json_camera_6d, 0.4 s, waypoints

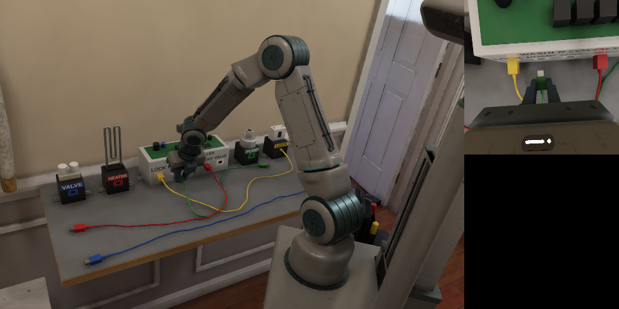R -168 75 1294, -27 64 72, 85 -18 49, 19. Base. Camera 779, 10 -86 -50
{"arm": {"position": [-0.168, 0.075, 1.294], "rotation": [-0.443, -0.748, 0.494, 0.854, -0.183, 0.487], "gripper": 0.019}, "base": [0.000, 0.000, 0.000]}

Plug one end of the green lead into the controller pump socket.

{"arm": {"position": [-0.170, 0.073, 1.297], "rotation": [-0.429, -0.751, 0.502, 0.862, -0.175, 0.475], "gripper": 0.001}, "base": [0.000, 0.000, -0.001]}
